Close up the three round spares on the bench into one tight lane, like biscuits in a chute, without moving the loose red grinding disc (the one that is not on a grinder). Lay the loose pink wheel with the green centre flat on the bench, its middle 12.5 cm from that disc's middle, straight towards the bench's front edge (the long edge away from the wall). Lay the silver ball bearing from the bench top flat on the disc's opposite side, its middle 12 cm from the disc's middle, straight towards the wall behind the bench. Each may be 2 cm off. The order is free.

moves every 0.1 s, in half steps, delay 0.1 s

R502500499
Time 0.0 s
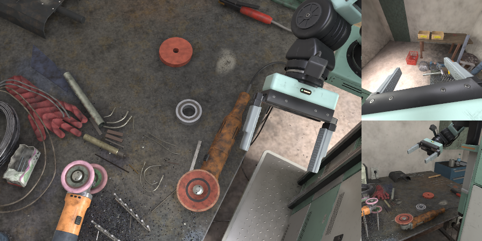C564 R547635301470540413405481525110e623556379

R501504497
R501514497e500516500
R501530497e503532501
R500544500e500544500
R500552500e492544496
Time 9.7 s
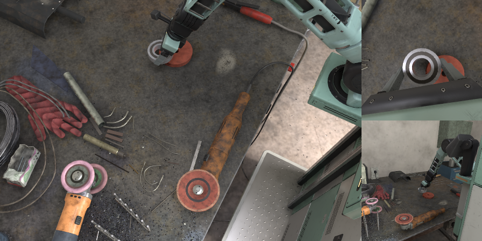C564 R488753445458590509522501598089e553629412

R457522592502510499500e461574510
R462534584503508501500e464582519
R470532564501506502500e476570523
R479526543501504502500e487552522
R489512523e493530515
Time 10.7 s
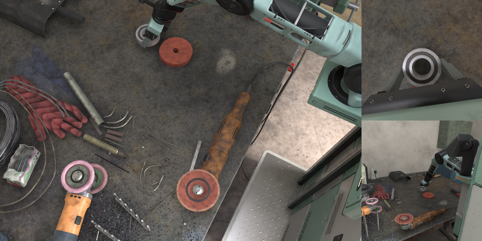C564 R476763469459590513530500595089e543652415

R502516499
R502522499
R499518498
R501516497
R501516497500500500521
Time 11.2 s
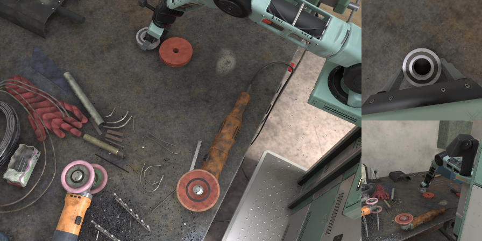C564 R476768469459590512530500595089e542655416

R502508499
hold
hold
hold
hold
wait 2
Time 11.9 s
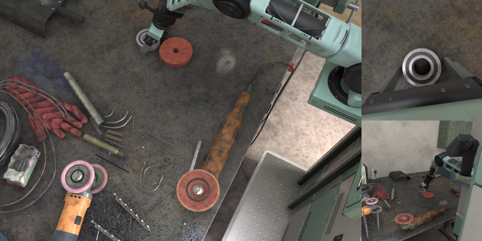C564 R476770469459590512530500595110e542657417

R501482497
R502460495
R500432487501498502500
R496418472501494502500
R487420445499486504500
R478434421498480505500
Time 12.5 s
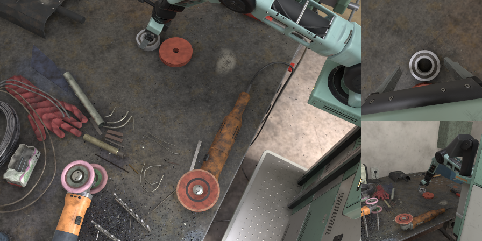C564 R476758467458590512528500596110e544648414

R474462403498478505500
R472484391498476507500
R474496386499474509500
R474496386497472510500
R474496386497470510500
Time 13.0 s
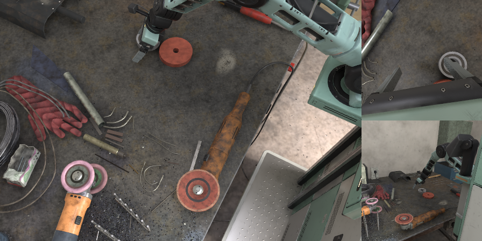C564 R468749440450587500506503600110e547636408

R475496388497470510500
R474496386497470510500
R473496384497468510500
R473498384497466510500
R476496385496466512500
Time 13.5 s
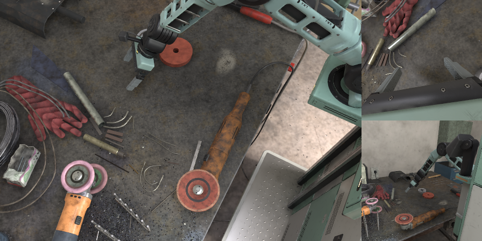C564 R461749411446583484479504598110e547636408

R476496385496468512500
R477496389497470510500
R475496384497468510500
R475496384497468510500e480522462
R477500387497472510500e477526459
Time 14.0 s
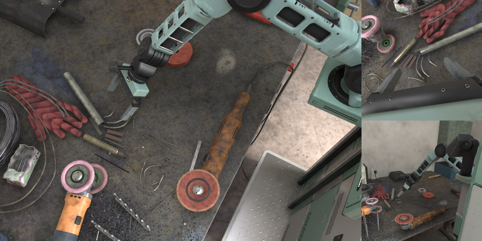C564 R455749385445577468454504589110e545640405

R476502385497472510500e478528457
R477508387497474510500
R478516391498478507500
R481518399498482507500
R482520409498484505500
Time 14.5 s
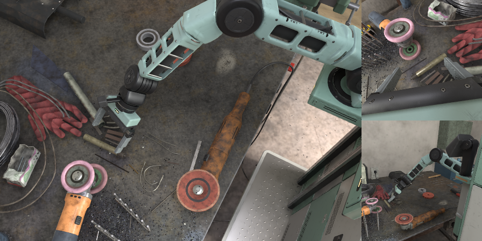C564 R449751357449573454434502575110e539648394

R486518437499490504500
R493512458501494502500
R497504480501498502500
hold
hold
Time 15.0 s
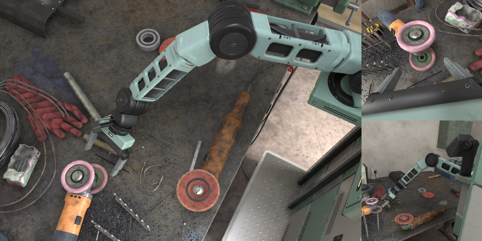C564 R446755341451571449428500569110e535655386

hold
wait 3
R503498501
hold
hold
hold
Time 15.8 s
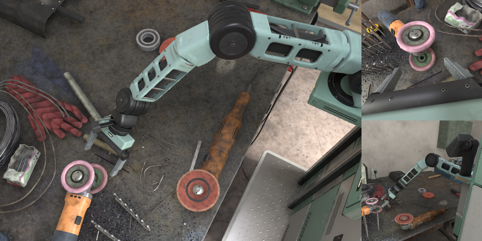C564 R446755342451571449428500569110e535656386

R497508492
R490522484
R483538476
R477546472498498501500
R477544470
R478534474
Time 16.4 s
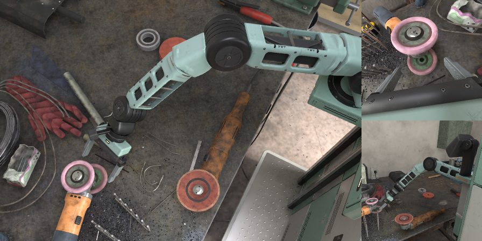C564 R442762338451571449428500569110e533664382

R482522479
R486516484
R486512486
R488508485
hold
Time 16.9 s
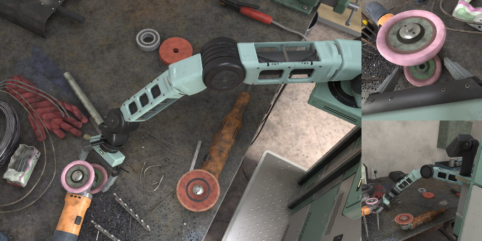C564 R437769332452570448427500569110e532675375

hold
R502498499
R502498499500500500475
hold
hold
hold
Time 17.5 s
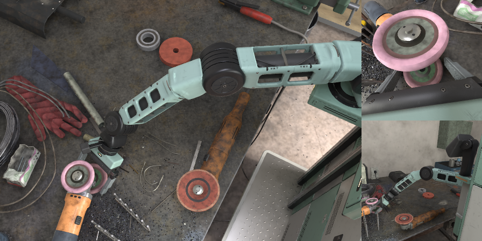C564 R436770331452570448427501569110e532677374

hold
hold
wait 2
R509494507502500499500
R518492515503500497500
R526490525507500495500
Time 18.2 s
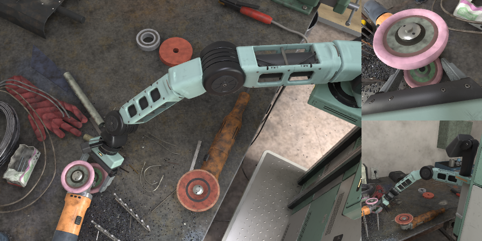C564 R437769332452571449427500569095e532676374

R529492528508500493500
R530490530511500490500
R529490528514500485500
R528484524517500483500
R529476528519500482500
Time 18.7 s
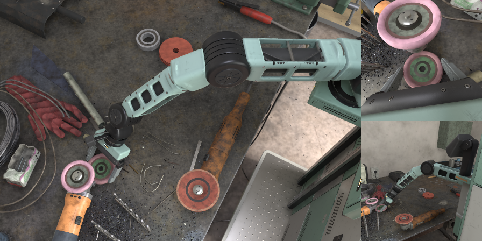C564 R444767339459579455427501569095e533667374

R539454537516500486500
R547436549510502492500
R559440564503504497500
R569458575500508500500
R575478584499512503500
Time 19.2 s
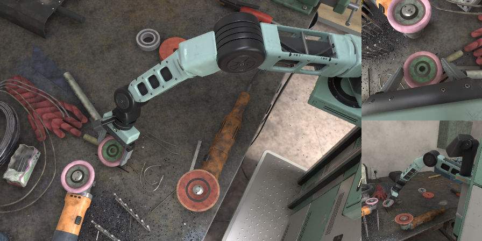C564 R455756352464586464429500570095e538649372

R577488585498516505500e530438602
R571494581498518505500e530458614
R564496571498518505500e532472620
R555498559497516503500e529484600
R548498551497512503500e523480545
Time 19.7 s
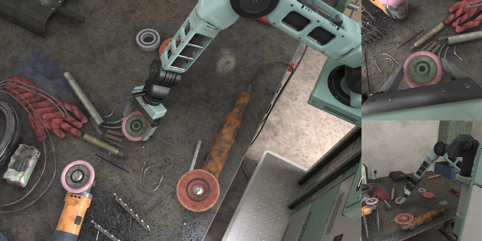C564 R472754372455584468440498580095e546635398

R540498541499510504500e513476489
R534496537499512504500e509476471
R533496539499512504500
R547496555498516505500
R565496574498524507500
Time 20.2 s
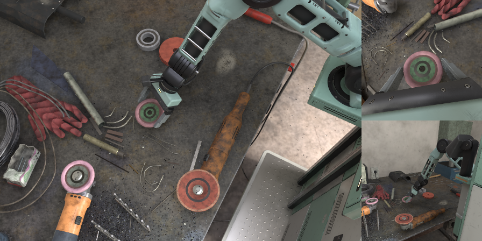C564 R482753383450582472449498586095e550629400

R574496588497528510500
R575496592497528510500
R575496590496528508500
R577496589496528508500
R579496589498526507500
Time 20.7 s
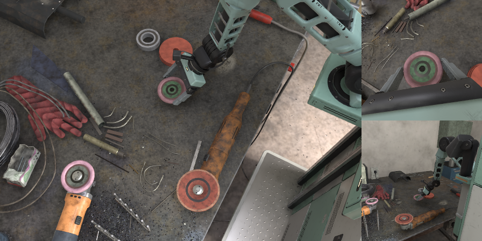C564 R501753406438577483471498596095e553625402

R577498589498526507500
R576504587496524508500
R576516587496524508500
R571528581498520507500
R564538571499516504500
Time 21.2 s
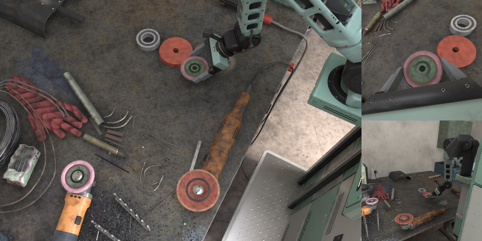C564 R520755429431572496493499600095e557627415

R546536551499510503500
R531528533499508503500
R516514515
hold
hold
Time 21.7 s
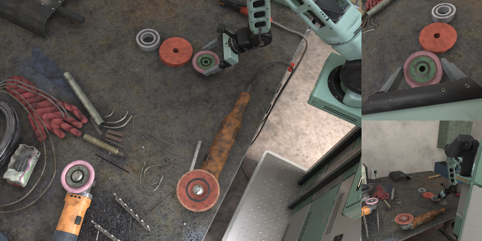C564 R529762439429570500501500600095e557637428

hold
R501498497
hold
R501500496
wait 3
R502510499
R501522502
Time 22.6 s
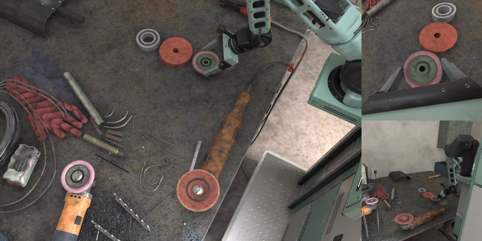C564 R529762439429571500500500600095e556638428

R501526502
R501524502
R502522499
R501516497
R501508497
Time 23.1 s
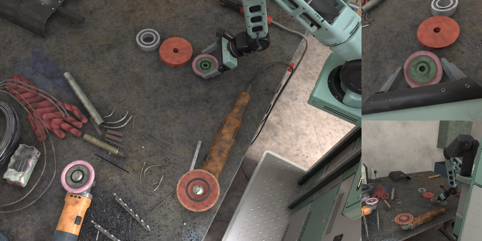C564 R529769440429571500500500600095e554644430

hold
hold
R502500499502500499515
hold
hold
hold
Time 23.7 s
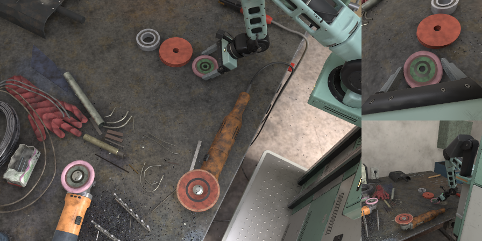C564 R529770440429571500501500600110e554645430

hold
hold
R503490497
R506478498
R510458499499500498500
R515438499500500494500
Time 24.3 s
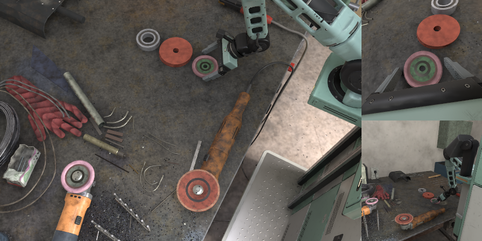C564 R529768440429571501500500600110e554643430

R518424498499500485500
R518418498500500477500
R518422498501500472500
R518428496501500472500
R514440497498500477500
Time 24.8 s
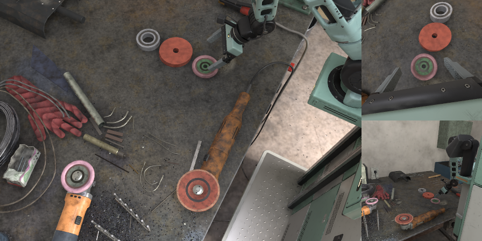C564 R533750440440580500501500600110e565620420

R510456499499500485500
R507474502
R502490499501500497500
R501498497
hold
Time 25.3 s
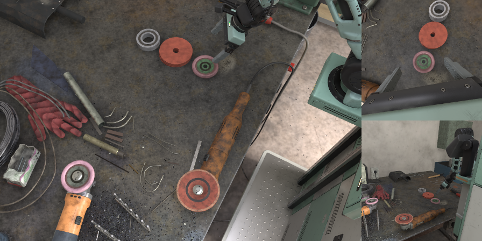C564 R535741440450587500501500600110e575609415

R501498497
hold
hold
hold
hold
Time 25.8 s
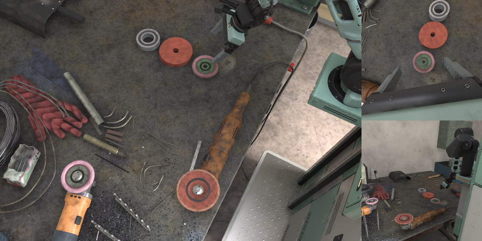C564 R535741440450587501501500600110e575609415

hold
hold
hold
hold
hold
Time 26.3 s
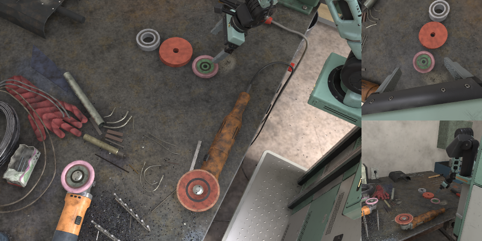C564 R535741440450587501501500600110e575609415

done
